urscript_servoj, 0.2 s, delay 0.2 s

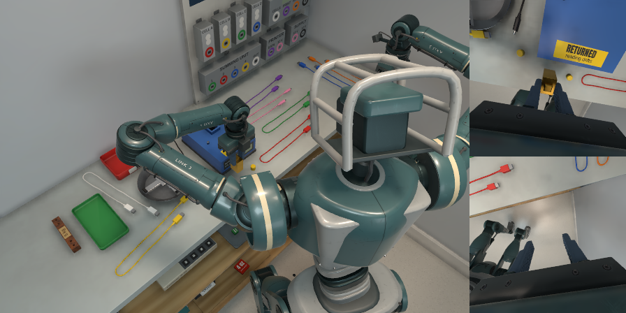R joints 123 59 -111 93 -73 97 3, 462 -343 212, 0 0 -100, 49 -87 -1, 58. L joints 118 51 -116 126 -78 77 98, 362 191 105, 0 0 -100, 48 -88 0, 25. Torso joints 363. Base. Camera -384 357 1003, 64 -14 -76, -23 -97 -2
servoj([2.1465, 1.0298, -1.9377, 1.6256, -1.2713, 1.6906, 0.0490]) # right
rq_move(121) # right
servoj([2.0509, 0.8870, -2.0285, 2.1910, -1.3695, 1.3417, 1.7130]) # left
rq_move(197) # left
set_torso([0.363])
set_base([0.000, 0.000, 0.0000])

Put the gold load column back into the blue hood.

servoj([2.0868, 0.8314, -1.9455, 1.8866, -1.2429, 1.4869, 1.4862]) # left
rq_move(254) # left
set_base([0.000, 0.000, 0.0004])
